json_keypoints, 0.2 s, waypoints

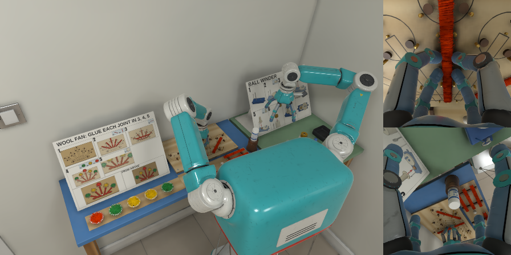R 378 -273 1019, -1 0 -100, -37 93 0, 126, tips 0 -73 123, 72 0 123, 0 72 123, -72 0 123. L 509 78 826, 8 1 -100, 76 -65 5, 20, tips 0 17 123, 18 0 123, 0 -17 123, -18 0 122. Base. Camera -418 555 1834, 69 -32 -65, -41 -91 2
{"right": {"points": [379.0, -273.1, 1138.8, 404.9, -341.2, 1018.7, 351.1, -205.4, 1018.9], "thumb": [0.0, -72.5, 123.2], "index": [72.4, 0.0, 123.3], "middle": [0.0, 72.4, 123.3], "ring": [-72.4, 0.0, 123.3]}, "left": {"points": [499.7, 76.6, 945.2, 524.4, 64.5, 826.7, 493.7, 90.6, 824.5], "thumb": [0.0, 16.9, 123.3], "index": [17.7, 0.0, 123.2], "middle": [0.0, -16.8, 123.4], "ring": [-17.6, 0.0, 122.3]}, "base": [0.0, 0.0, 0.000]}

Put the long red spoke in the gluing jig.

{"right": {"points": [378.6, -273.1, 1138.9, 404.6, -341.2, 1018.8, 350.7, -205.4, 1019.0]}, "left": {"points": [498.5, 75.7, 944.7, 517.4, 68.5, 825.8, 498.2, 84.8, 824.4], "thumb": [0.0, 14.2, 122.2], "index": [14.2, 0.0, 121.8], "middle": [0.0, -13.8, 122.3], "ring": [-14.9, 0.0, 121.2]}, "base": [-0.1, 0.0, 0.000]}
